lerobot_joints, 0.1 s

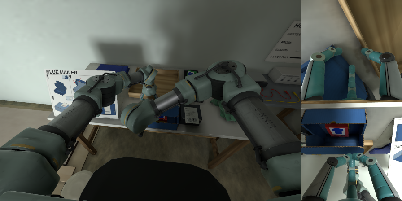R joints 89 -3 -112 111 80 -115 101, 487 75 194, 71 -1 -71, 37 86 35, 0, tips 0 -6 147, 7 5 147, -7 5 147. L joints 76 4 -100 40 -120 74 19, 678 79 68, 21 1 -98, 98 -2 21, 56, tips 0 36 147, 31 -18 147, -31 -17 146. Torso joints 437. Base. Head 6 48. Camera 106 9 690, 66 7 -75, 11 -99 0
{"right_j1.pos": 88.6, "right_j2.pos": -3.1, "right_j3.pos": -111.8, "right_j4.pos": 111.3, "right_j5.pos": 79.6, "right_j6.pos": -115.3, "right_j7.pos": 101.4, "right_grip.pos": 0, "right_thumb_x.pos": 0.0, "right_thumb_y.pos": -6.0, "right_thumb_z.pos": 146.9, "right_index_x.pos": 6.8, "right_index_y.pos": 4.7, "right_index_z.pos": 147.2, "right_middle_x.pos": -6.6, "right_middle_y.pos": 4.7, "right_middle_z.pos": 147.0, "left_j1.pos": 76.0, "left_j2.pos": 4.0, "left_j3.pos": -100.0, "left_j4.pos": 39.8, "left_j5.pos": -120.1, "left_j6.pos": 74.2, "left_j7.pos": 18.7, "left_grip.pos": 39, "left_thumb_x.pos": 0.0, "left_thumb_y.pos": 36.2, "left_thumb_z.pos": 147.0, "left_index_x.pos": 31.1, "left_index_y.pos": -17.7, "left_index_z.pos": 146.7, "left_middle_x.pos": -30.9, "left_middle_y.pos": -17.4, "left_middle_z.pos": 146.5, "t1.pos": 436.8, "forward.pos": 0.0, "left.pos": 0.0, "turn_left.pos": 0.0, "pan.pos": 6.3, "tilt.pos": 48.0}

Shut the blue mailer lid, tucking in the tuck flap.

{"right_j1.pos": 88.7, "right_j2.pos": -3.1, "right_j3.pos": -111.8, "right_j4.pos": 111.4, "right_j5.pos": 79.7, "right_j6.pos": -115.4, "right_j7.pos": 101.5, "right_grip.pos": 0, "right_thumb_x.pos": 0.0, "right_thumb_y.pos": -2.0, "right_thumb_z.pos": 145.3, "right_index_x.pos": 1.2, "right_index_y.pos": 1.3, "right_index_z.pos": 144.3, "right_middle_x.pos": -1.4, "right_middle_y.pos": 1.3, "right_middle_z.pos": 143.6, "left_j1.pos": 76.1, "left_j2.pos": 4.1, "left_j3.pos": -100.1, "left_j4.pos": 40.2, "left_j5.pos": -120.2, "left_j6.pos": 74.3, "left_j7.pos": 19.1, "left_grip.pos": 40, "left_thumb_x.pos": 0.0, "left_thumb_y.pos": 36.0, "left_thumb_z.pos": 147.0, "left_index_x.pos": 31.6, "left_index_y.pos": -17.5, "left_index_z.pos": 146.7, "left_middle_x.pos": -31.7, "left_middle_y.pos": -18.9, "left_middle_z.pos": 146.6, "t1.pos": 436.7, "forward.pos": 0.0, "left.pos": -0.1, "turn_left.pos": 0.0, "pan.pos": 6.1, "tilt.pos": 48.0}
